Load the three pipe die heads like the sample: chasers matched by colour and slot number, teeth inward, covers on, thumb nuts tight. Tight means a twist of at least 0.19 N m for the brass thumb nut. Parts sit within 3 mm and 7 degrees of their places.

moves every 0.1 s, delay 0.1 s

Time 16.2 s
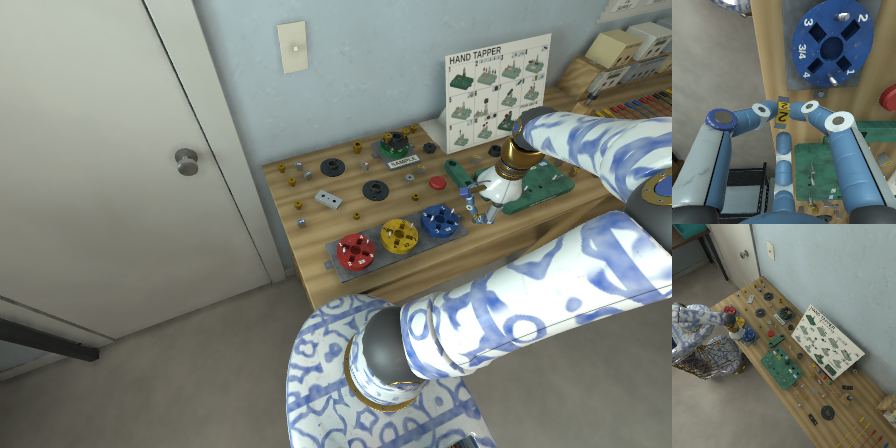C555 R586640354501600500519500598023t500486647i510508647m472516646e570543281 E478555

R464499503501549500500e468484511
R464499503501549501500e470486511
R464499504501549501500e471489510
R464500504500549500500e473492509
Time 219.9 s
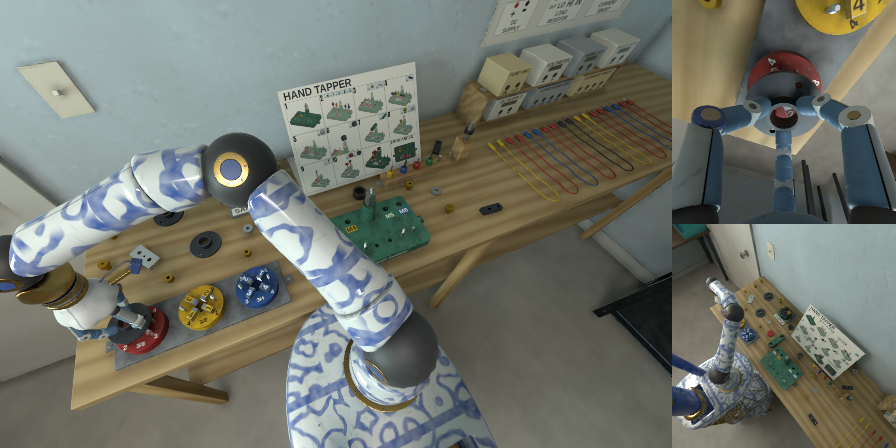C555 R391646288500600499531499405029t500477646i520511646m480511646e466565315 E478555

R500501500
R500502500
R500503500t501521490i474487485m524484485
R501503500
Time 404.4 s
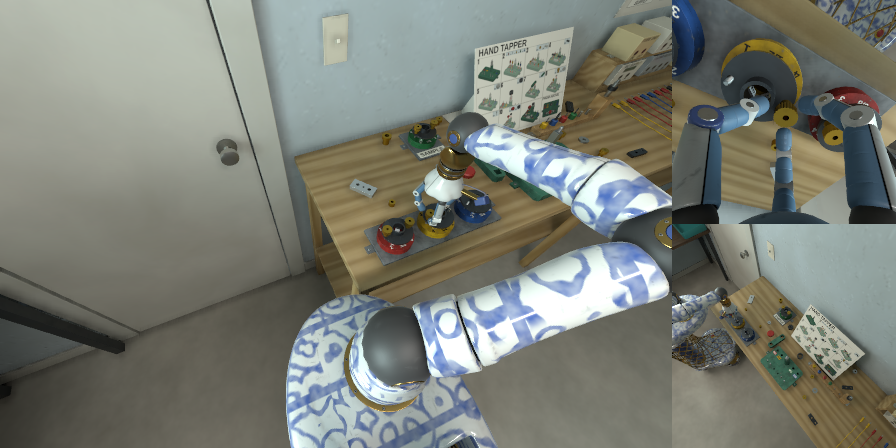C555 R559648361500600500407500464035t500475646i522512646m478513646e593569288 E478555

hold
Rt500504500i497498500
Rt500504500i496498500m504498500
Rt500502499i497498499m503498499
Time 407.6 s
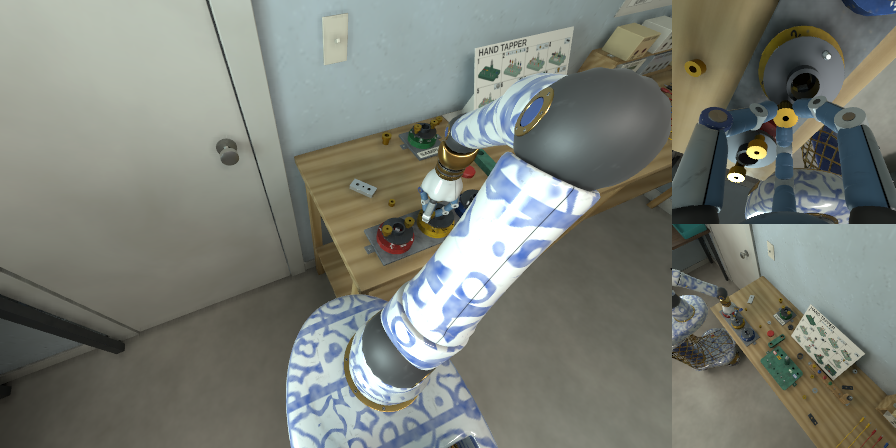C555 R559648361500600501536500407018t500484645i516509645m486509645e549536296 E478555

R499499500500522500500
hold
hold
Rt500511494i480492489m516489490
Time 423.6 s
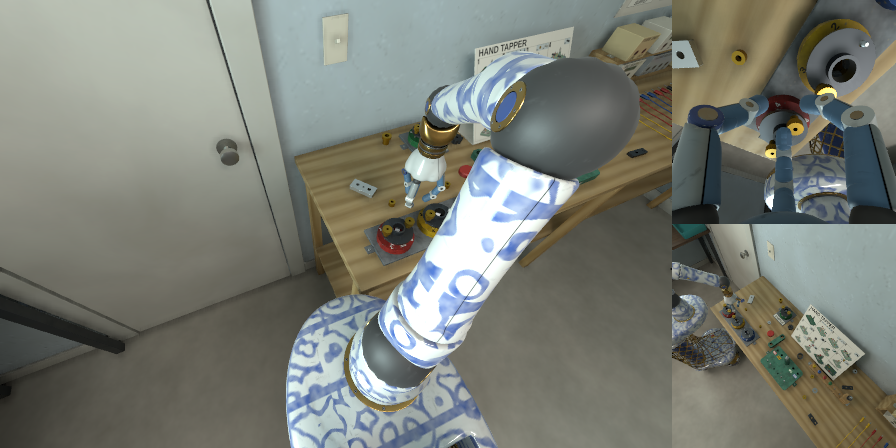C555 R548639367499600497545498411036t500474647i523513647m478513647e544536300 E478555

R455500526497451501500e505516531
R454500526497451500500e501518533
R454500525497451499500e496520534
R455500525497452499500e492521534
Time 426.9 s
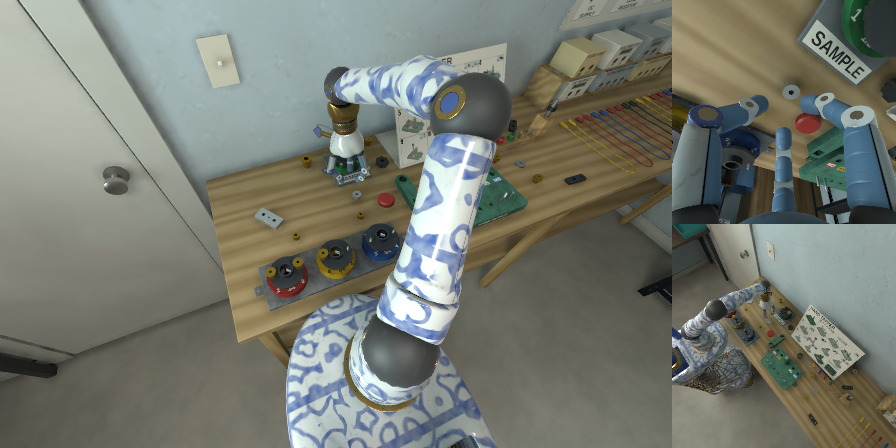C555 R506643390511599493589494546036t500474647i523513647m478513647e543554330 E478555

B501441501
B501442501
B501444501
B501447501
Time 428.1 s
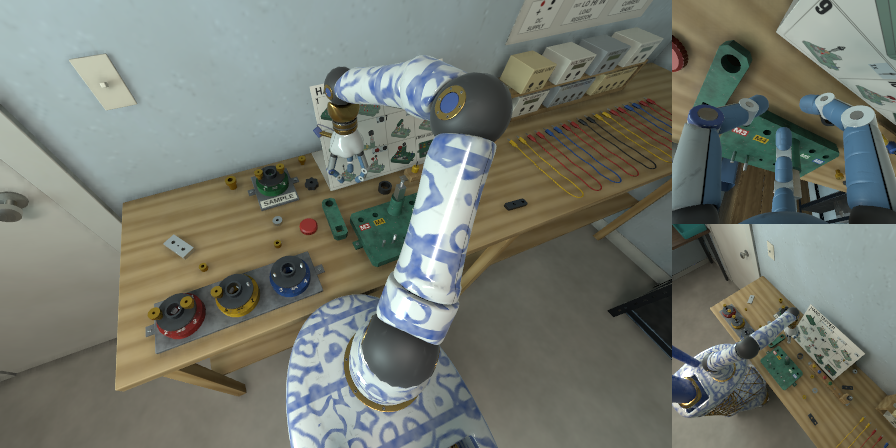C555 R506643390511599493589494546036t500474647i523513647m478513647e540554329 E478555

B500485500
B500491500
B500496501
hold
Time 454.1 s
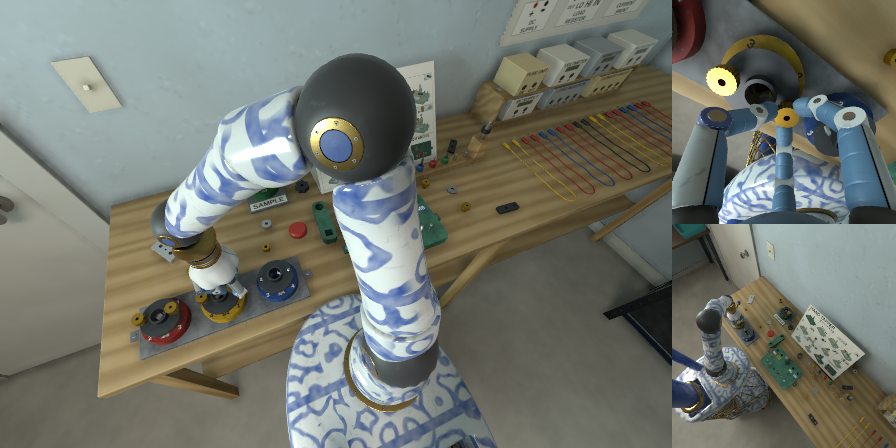C555 R439648308500600500594500534018t500485644i517509646m486509644e502534297 E478555

R500499500500512500500i467485477
hold
Rt500514492i469487479m526489482
Rt500509496i479491488m518493490
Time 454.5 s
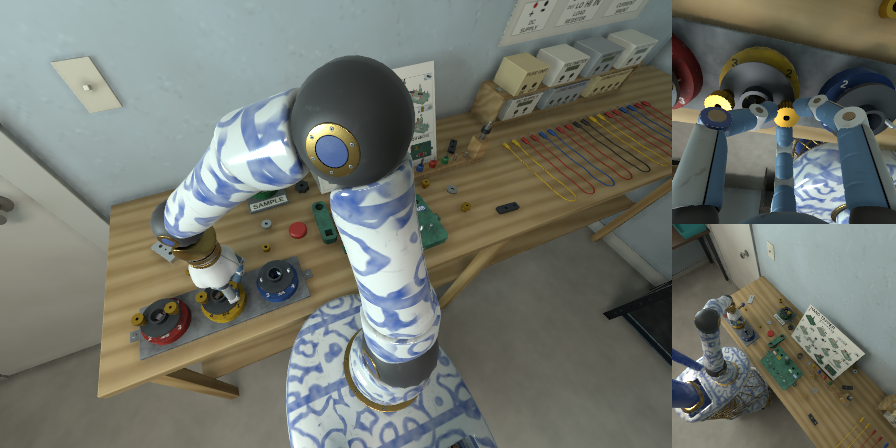C555 R439648308500600500600500505018t500485644i517509646m486509644e501534296 E478555

R500498500500499500500t500503499i492497497m507498497
R500497500500498500500t500500499i501500500m499500500
R500497500500497500500t500499499i501500500m499500500
R500498500500495500500t500499499i501500499m499500499
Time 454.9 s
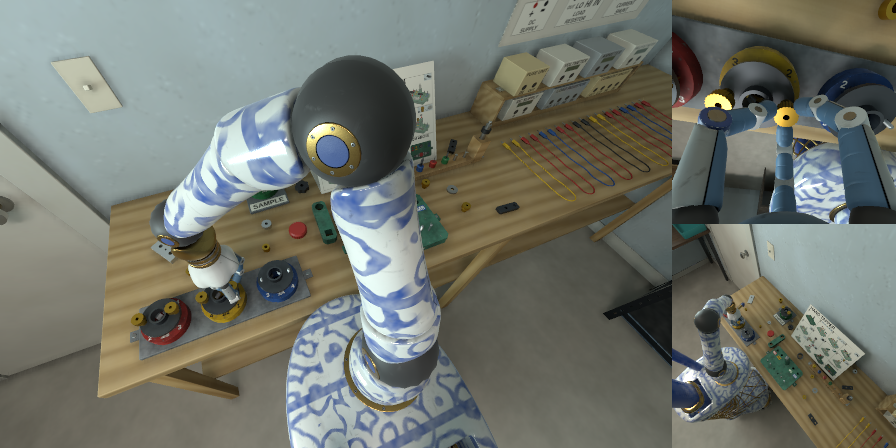C555 R439648308500600500600500507021t500483644i518510646m485510645e501534295 E478555

R500499500500489500500t500498500i501501499m499501499
R500500499500480500500t500498500i502501499
R501500499500464500500m499501500
R501500499500450499500i501500500
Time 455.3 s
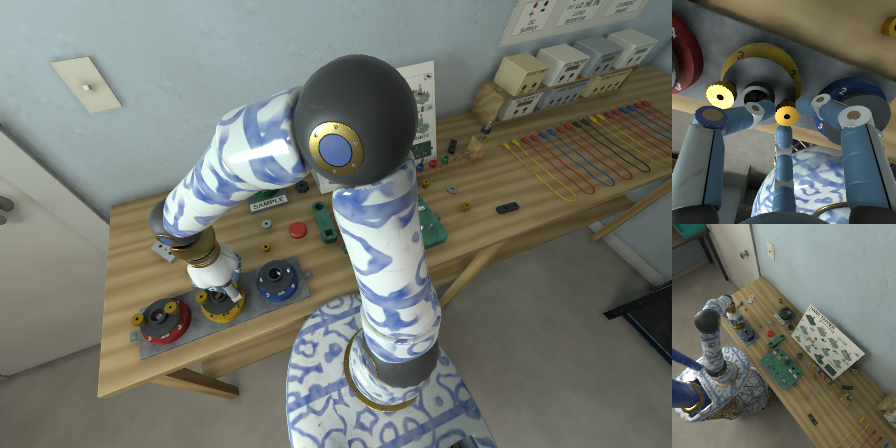C555 R439648308500600500598500519024t500482644i520511646m483510645e502534296 E478555

R501500500500444499500e506504514
R501499501500443500500t500498501i501501501m497501501
R502500501500442500500t500496502m496502501
R502500500500442500500t500495503e507505518
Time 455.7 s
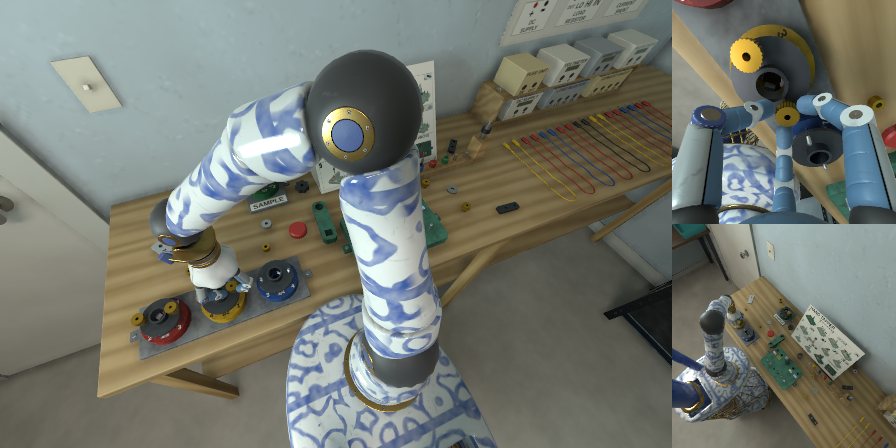C555 R439647307500600500561500579026t500481644i521511646m483511645e504535301 E478555

R501500500500442499500t500496502i500501500m497501501
R501500501500442499500m498501501e507509523
R501500501500443500500t500498500
R500500501500443500500t500499500i501501500e509513526
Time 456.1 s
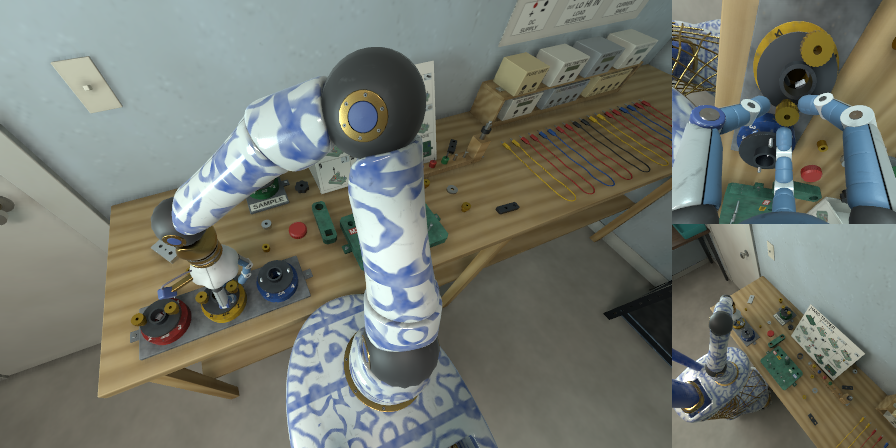C555 R440648307500600500479500598033t500476646i522512646m479512646e507538309 E478555

R500500501501443499500
R500500501501442499500e507518528
R500500501500442500500
R500500501500443500500
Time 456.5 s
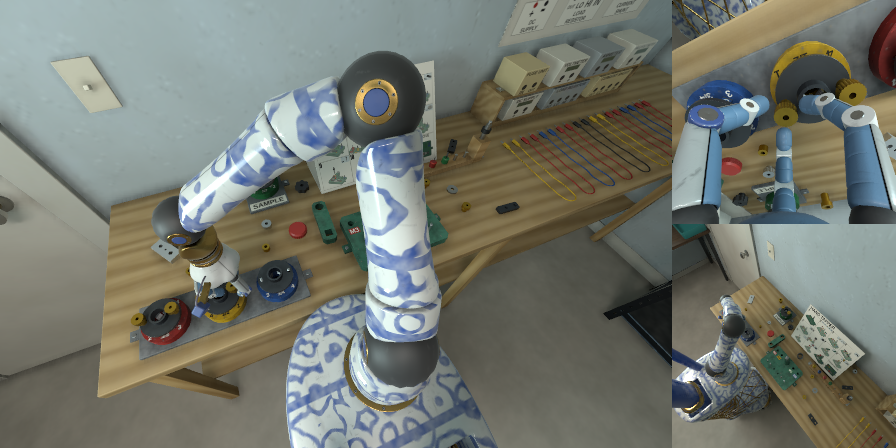C555 R440647308500600500408500539035t500474646i522513646m478513646e510544320 E478555

R500500501500443499500e504522527
R499500501501442499500
R499500501501443499500e501525525
R499500500500443499500
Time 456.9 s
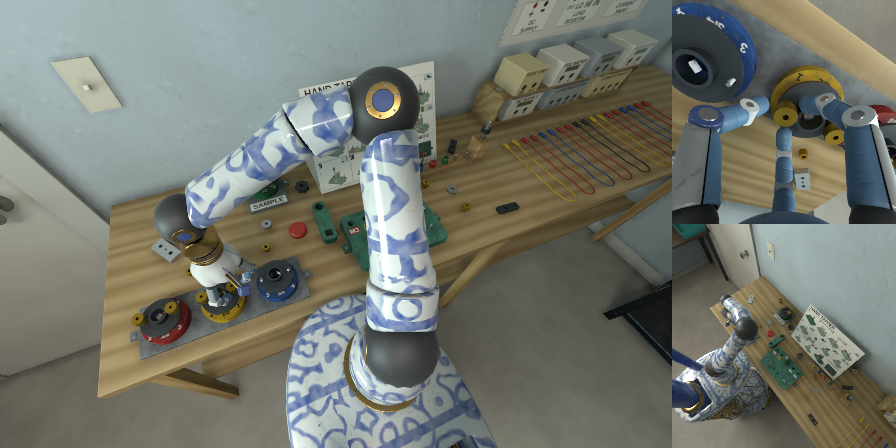C555 R440647308500600500406500466035t500474646i523513646m478513646e512553331 E478555

R499500500500442500500
R499501500501442500500e499525518
R499501499501443500500
R499501500501447499500
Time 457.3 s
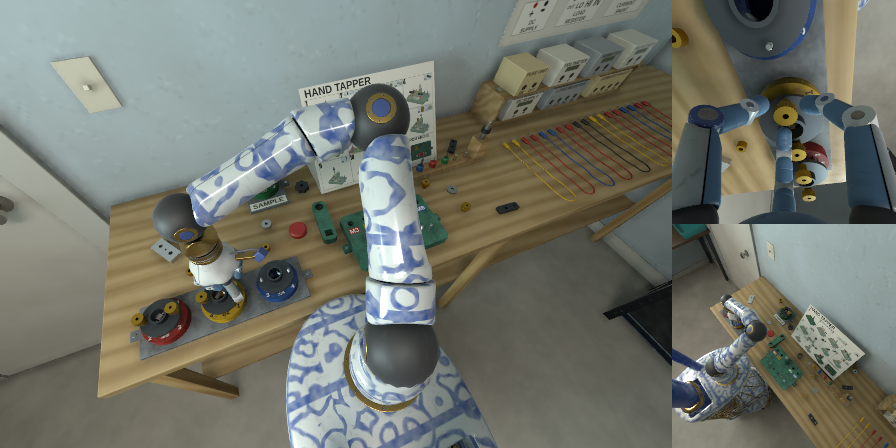C555 R440648309500600500475500403035t500474646i523513646m478513646e512564340 E478555

R500501500501466499500e497515509
R500501499500487500500
hold
hold
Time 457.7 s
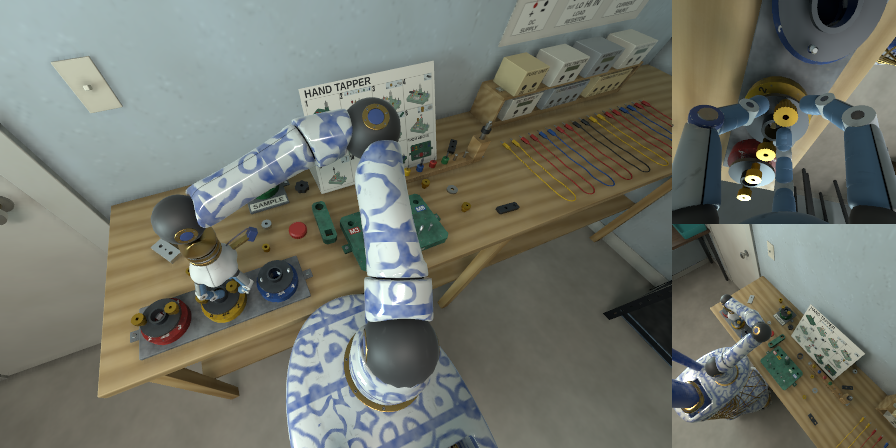C555 R439648308500600500526500403035t500474646i523513646m478513646e511571344 E478555

Rt500502500i498499500m502499500
Rt500505500i497498500m504498500
Ri497498500
R500499500t500505500i496498500m504498500
Ri496498500m504498500
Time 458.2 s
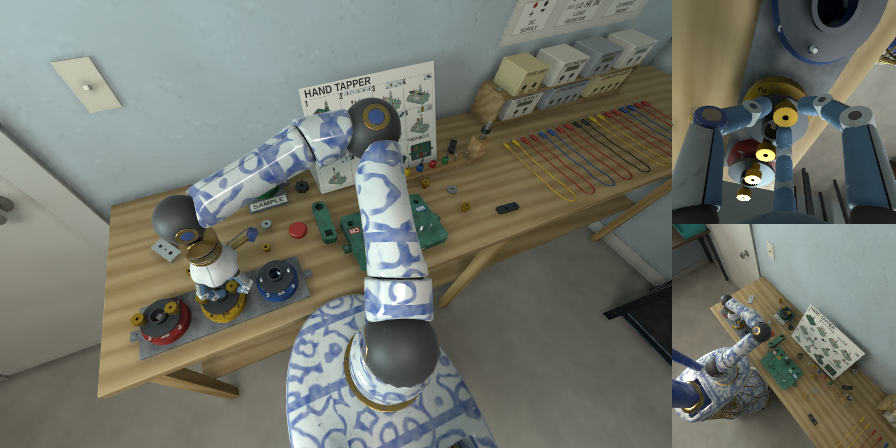C555 R439648308500600500526500403029t500478646i520512646m481511646e511571344 E478555

hold
Rt500503499i496498499m504497499
Rt500509496i489493494m511493494
R500500500500504500500
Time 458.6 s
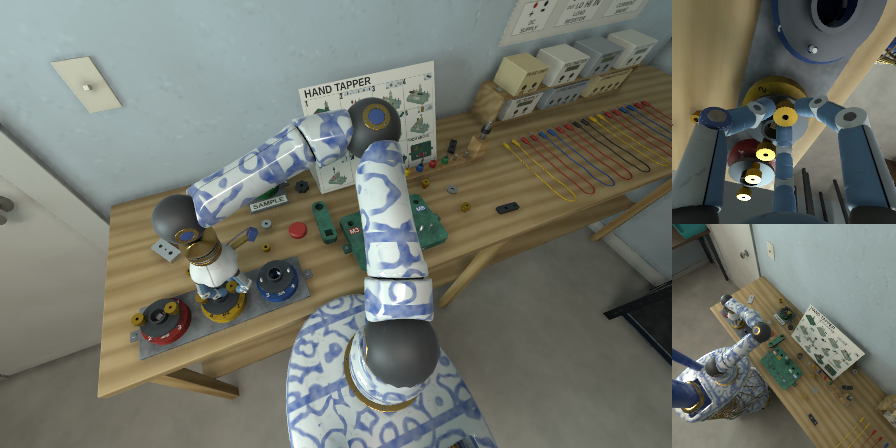C555 R439648308500600500525500403022t500482646i517510646m484509646e511571344 E478555

R500500501500523500500i490494495m509495495
R501499501500543500500
R501499501500553500500t500508496i488494494m510493494e502478486
R501499500499555500500t500509496i486493493m512492493
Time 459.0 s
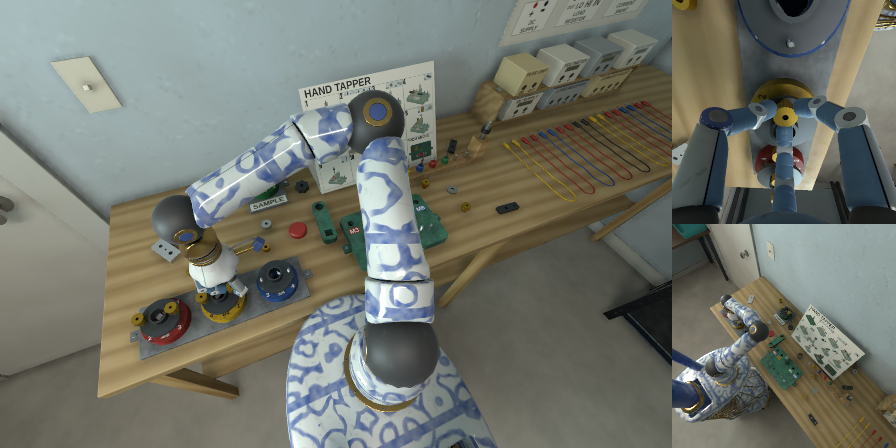C555 R440648309500600500484500401019t500483645i517509646m485509646e512566342 E478555

R501499500499555501500t500511495i484492492m515490492
R501499500500555501500t500512494i483491490m516490490e501476481
R501499500500556500500
R501499499499555500500i484491491m515490491
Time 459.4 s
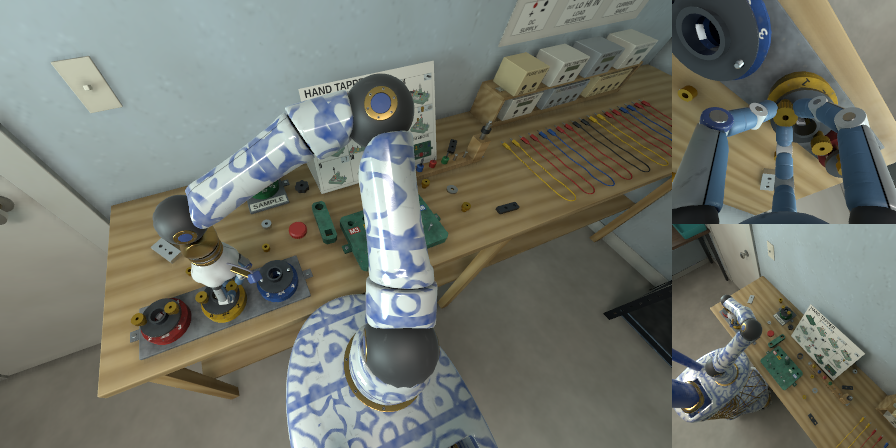C555 R440648309500600500423500436019t500484645i516510646m485509646e512557334 E478555

R501499499499555501500e498479477
R501499499500555501500
R501498498500555500500e496481475
R501499498500555500500
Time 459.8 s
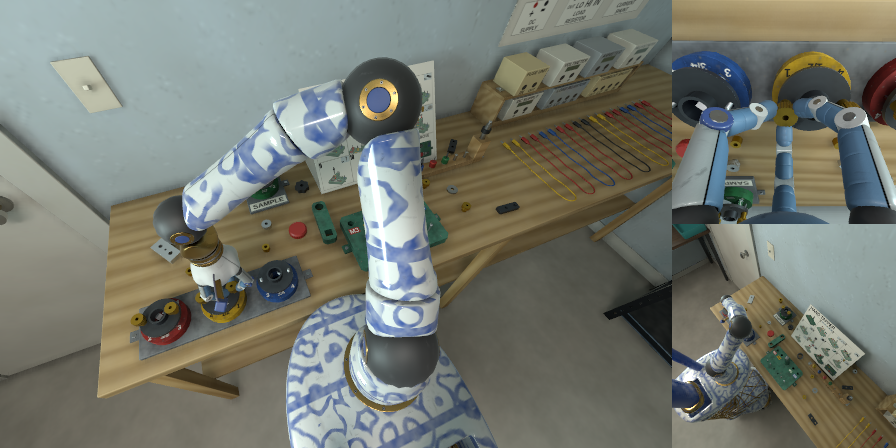C555 R440648308500600500403500523019t500484645i516510645m485509645e510547324 E478555

R500499499499555501500i484491491m517490490
R500499498500555501500e494485476
R500499498500555501500
R500499498499555501500
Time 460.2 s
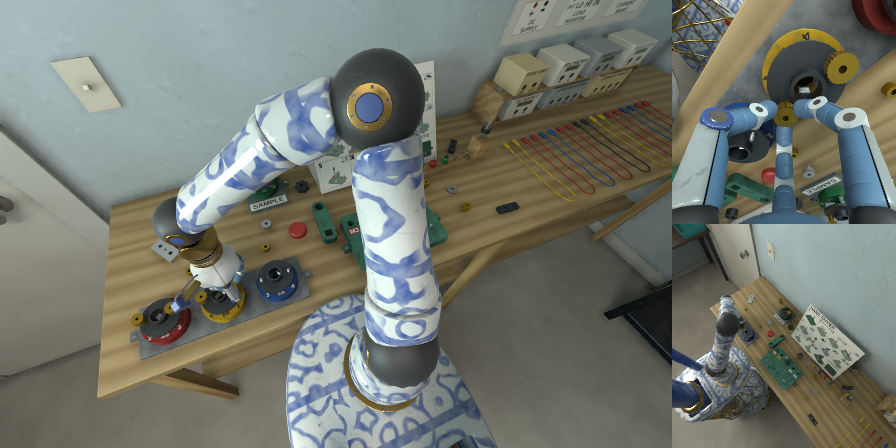C555 R440648308500600500450500587019t500484645i516510645m485509646e508540313 E478555

R499498498499555500500
R499498499500555500500e493493482
R499499499500555500500
R499499499500555501500
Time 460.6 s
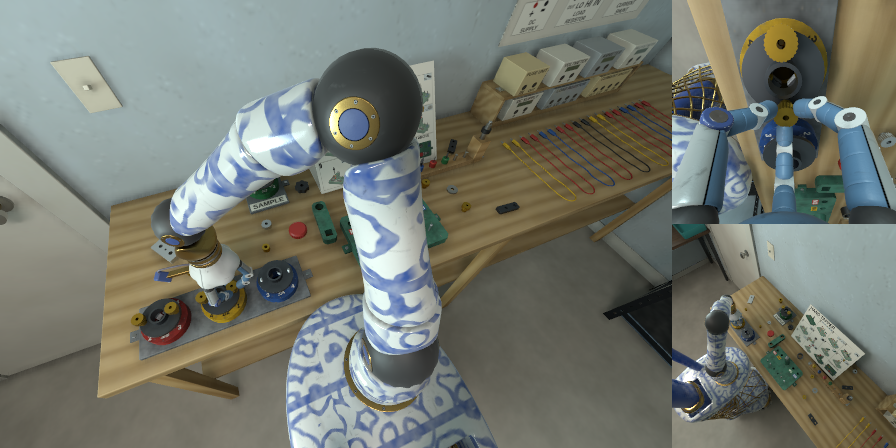C555 R440648308500600500530500596019t500484645i516510646m485509646e505536304 E478555

R499498499500555501500
R499499500500555501500e496497488
R499499500500555500500
R499498500500551500500t500510495i483492491m515490491
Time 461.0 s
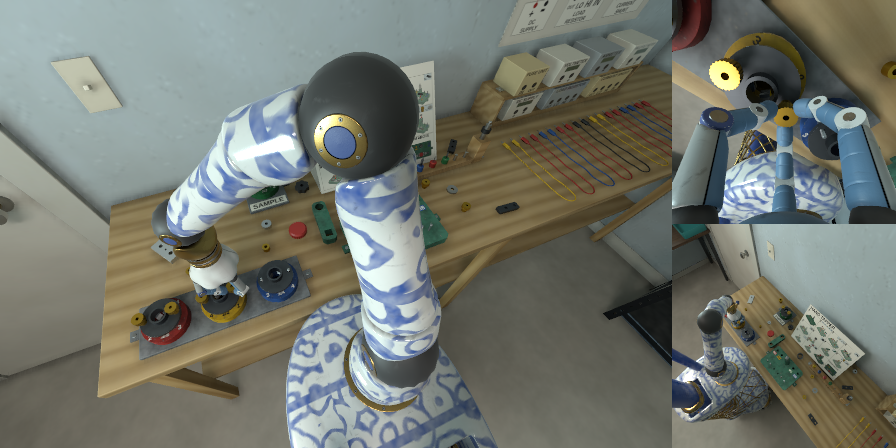C555 R439648308500600500590500544019t500484645i516510646m486509645e502534298 E478555

R499498500500532500500
R499499500500512500500
hold
hold
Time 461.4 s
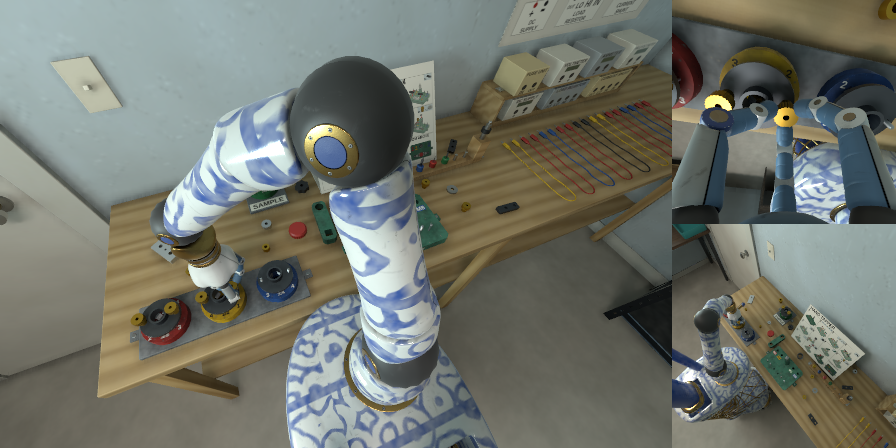C555 R439648308500600500600500505019t500484645i516510646m485509646e501534295 E478555

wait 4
R500498499t500507497i488494494m511493494
R500497499500498500500t500502499i496498498m503498498
R500497500500496500500t500499500i501500500m499500500
R500497500500494500500t500499500i501501500m499501500
R500498499500488500500t500498500i501501500m499501500
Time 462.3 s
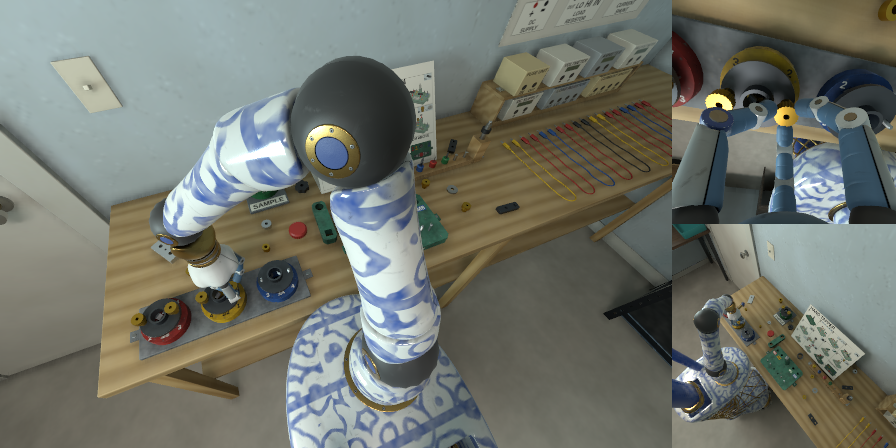C555 R439648308500600500600500508021t500483645i517511646m484510646e501534295 E478555

R500499499500480500500t500498500i502501500m498501500
R501500499500464500500t500495500i504501500m496502500e504502509
R501500500500450500500t500494501i505501500m495502501
R501500500500444500500t500494501m496502500
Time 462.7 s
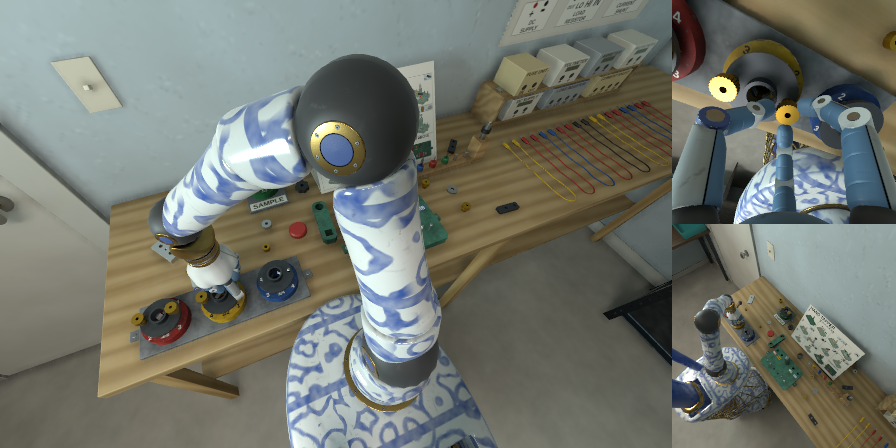C555 R439647308500600500592500539027t500481645i520513646m482511646e502534297 E478555

R501500500501442499500i501500500
R502500500501442499500e506505517
R501500500500442499500m499500500
R501500501500442500500
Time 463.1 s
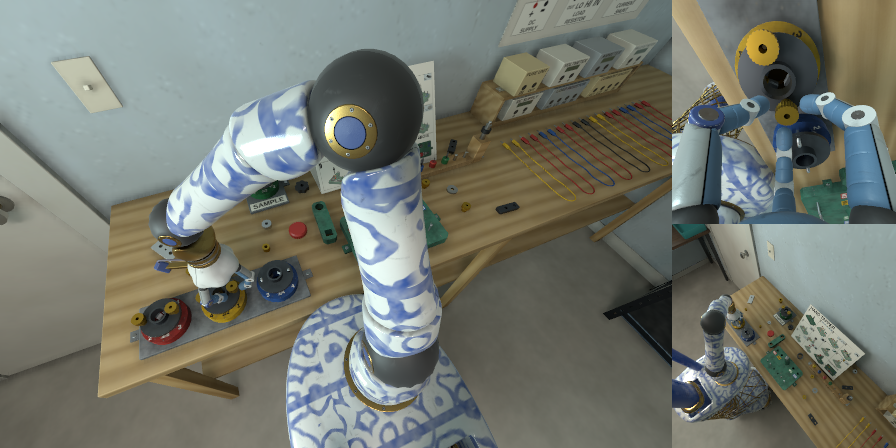C555 R439647308500600501542499591035t500475646i523513646m478513646e504535302 E478555

R501500501500442500500e508509521
R501500501500443499500
R501500501500443499500e508514527
R500500501500442499500
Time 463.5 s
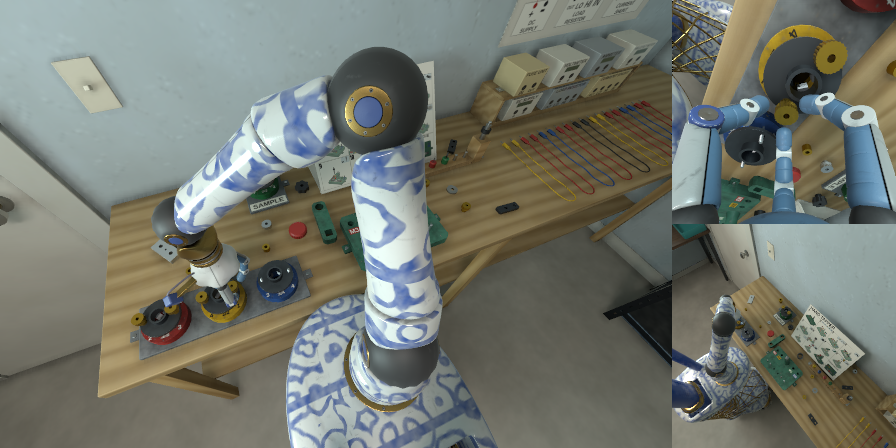C555 R440647308500600500459500591035t500475646i523513646m478513646e508539311 E478555

R500500501500442500500
R500500501500443500500e507519528
R500500501500443499500
R500500501501443499500e504523527
